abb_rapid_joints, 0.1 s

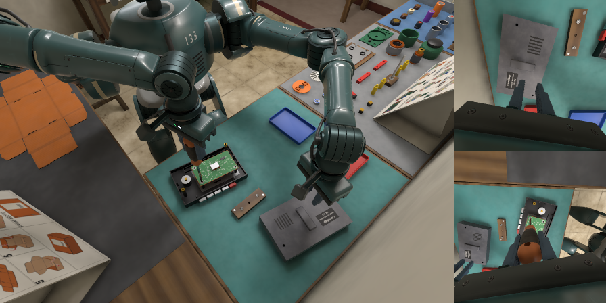R joints 138 15 -119 95 -45 79 121, 411 -42 200, 1 -2 -100, -85 -53 0, 32. L joints 101 25 -96 61 -80 93 -50, 589 184 105, 0 0 -100, -100 -7 0, 23. Torso joints 264. Base. Camera 756 -77 676, -53 18 -83, 39 92 -5
T_ROB_R: MoveAbsJ [137.8,15.4,-118.7,95.1,-45.4,78.6,120.6], vmax, fine, tool0;
T_ROB_R: g_MoveTo 31.5;
T_ROB_L: MoveAbsJ [101.0,24.9,-96.5,60.7,-80.3,93.1,-50.3], vmax, fine, tool0;
T_ROB_L: g_MoveTo 23.1;
Set_torso [263.7];
Set_base [0.0,0.0,0.0];

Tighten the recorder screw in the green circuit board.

T_ROB_R: MoveAbsJ [138.3,15.7,-117.9,94.2,-44.6,80.0,119.4], vmax, fine, tool0;
T_ROB_R: g_MoveTo 0.5;
T_ROB_L: MoveAbsJ [99.0,19.5,-96.7,52.5,-80.9,92.0,-53.0], vmax, fine, tool0;
T_ROB_L: g_MoveTo 58.0;
Set_base [-0.1,0.0,0.0];
